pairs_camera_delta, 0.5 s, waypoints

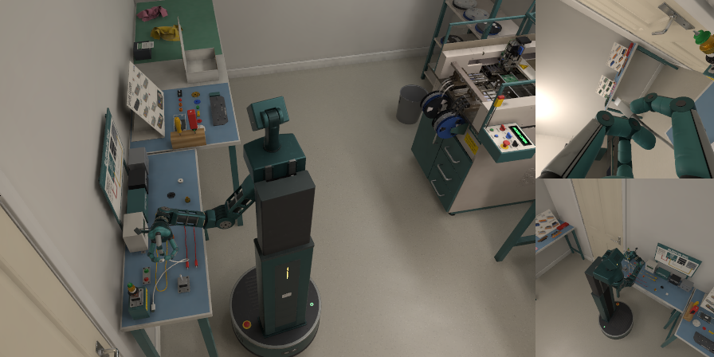R -409 315 1681, 17 83 -53, 7 52 85, 27, tips 0 30 106, 15 9 136, -15 9 136. Base. Camera 2606, -1 -66 -75

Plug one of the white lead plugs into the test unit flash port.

position x=-5 y=-108 z=-115 rotation rx=-16.9 ry=-0.6 rz=+0.8 grip=-4 thumb thumb_x=+0 thumb_y=-1 thumb_z=+1 index index_x=-29 index_y=-17 index_z=-30 middle middle_x=+28 middle_y=-16 middle_z=-29 | base forward=+0 left=+0 turn_left=+0.0
